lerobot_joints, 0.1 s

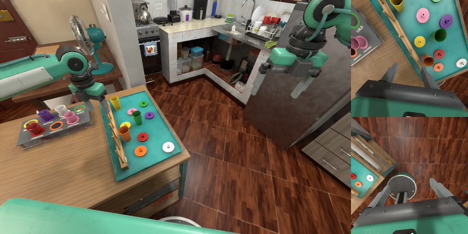R joints 113 51 -91 108 -70 101 -121, 521 -248 325, 0 0 -100, 0 -100 0, 110. L joints 96 70 -90 113 94 -95 37, 512 383 185, 0 1 -100, -11 -99 -1, 65. Torso joints 569. Base. Camera 134 11 581, 68 9 -72, 13 -99 0
{"right_j1.pos": 113.4, "right_j2.pos": 51.0, "right_j3.pos": -91.1, "right_j4.pos": 108.2, "right_j5.pos": -70.5, "right_j6.pos": 101.4, "right_j7.pos": -120.9, "right_grip.pos": 100, "left_j1.pos": 96.4, "left_j2.pos": 69.8, "left_j3.pos": -90.4, "left_j4.pos": 113.0, "left_j5.pos": 93.5, "left_j6.pos": -94.6, "left_j7.pos": 37.0, "left_grip.pos": 59, "t1.pos": 568.9, "forward.pos": 0.0, "left.pos": 0.0, "turn_left.pos": 0.0}

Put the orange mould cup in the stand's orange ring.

{"right_j1.pos": 113.8, "right_j2.pos": 50.8, "right_j3.pos": -91.0, "right_j4.pos": 107.9, "right_j5.pos": -70.2, "right_j6.pos": 101.8, "right_j7.pos": -121.0, "right_grip.pos": 100, "left_j1.pos": 97.3, "left_j2.pos": 65.6, "left_j3.pos": -92.3, "left_j4.pos": 116.7, "left_j5.pos": 94.2, "left_j6.pos": -92.7, "left_j7.pos": 38.3, "left_grip.pos": 59, "t1.pos": 564.6, "forward.pos": 0.0, "left.pos": 0.0, "turn_left.pos": 0.0}
